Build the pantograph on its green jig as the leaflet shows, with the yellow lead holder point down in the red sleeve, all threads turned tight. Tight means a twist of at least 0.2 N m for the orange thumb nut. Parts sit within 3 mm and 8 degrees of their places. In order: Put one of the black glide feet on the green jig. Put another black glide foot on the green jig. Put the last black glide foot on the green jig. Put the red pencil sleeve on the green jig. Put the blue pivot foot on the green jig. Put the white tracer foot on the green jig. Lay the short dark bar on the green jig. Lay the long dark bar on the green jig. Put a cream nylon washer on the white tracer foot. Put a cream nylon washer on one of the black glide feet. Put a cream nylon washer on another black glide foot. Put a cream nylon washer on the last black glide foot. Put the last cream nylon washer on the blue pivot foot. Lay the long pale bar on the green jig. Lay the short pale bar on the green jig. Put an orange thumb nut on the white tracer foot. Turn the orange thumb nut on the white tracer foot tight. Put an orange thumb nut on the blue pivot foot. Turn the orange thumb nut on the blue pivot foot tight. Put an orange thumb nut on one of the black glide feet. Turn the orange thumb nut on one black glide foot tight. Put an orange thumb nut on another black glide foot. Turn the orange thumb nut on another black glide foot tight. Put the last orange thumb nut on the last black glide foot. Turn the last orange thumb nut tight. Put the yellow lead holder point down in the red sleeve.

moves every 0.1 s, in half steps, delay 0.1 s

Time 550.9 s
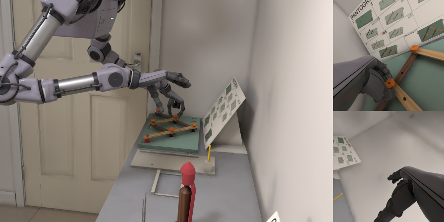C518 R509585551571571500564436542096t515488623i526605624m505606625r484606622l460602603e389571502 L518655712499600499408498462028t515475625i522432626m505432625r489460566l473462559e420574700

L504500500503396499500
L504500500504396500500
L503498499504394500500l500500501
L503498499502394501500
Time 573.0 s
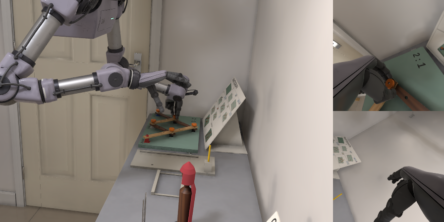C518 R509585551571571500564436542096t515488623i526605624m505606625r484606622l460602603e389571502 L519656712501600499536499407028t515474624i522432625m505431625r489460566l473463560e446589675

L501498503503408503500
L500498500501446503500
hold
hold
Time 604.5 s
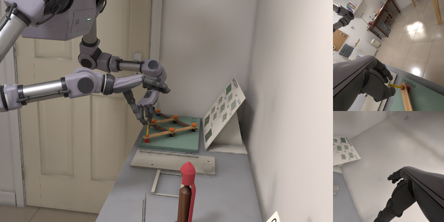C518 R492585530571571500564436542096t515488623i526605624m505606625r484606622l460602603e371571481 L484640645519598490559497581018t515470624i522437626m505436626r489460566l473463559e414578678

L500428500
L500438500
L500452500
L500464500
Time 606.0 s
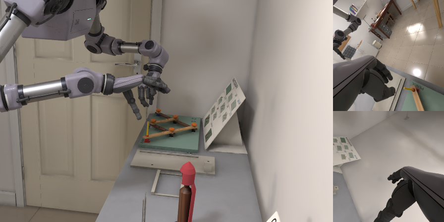C518 R492585530571571500564436542096t515488623i526605624m505606625r484606622l460602603e371571481 L484620645519598490559497581018t515470624i522437626m505436626r489460566l473463559e417564695

done
